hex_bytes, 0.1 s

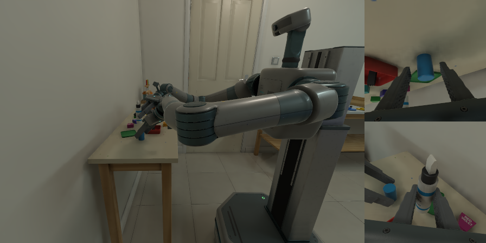R -250 271 908, -59 51 -63, -73 0 69, 31. L -210 341 809, -61 72 34, -49 0 -87, 61. Base. Camera 377, 1 32 95, 100 -2 0

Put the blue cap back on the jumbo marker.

800800800800800800FFD7FE7FF80980080080086C800800800
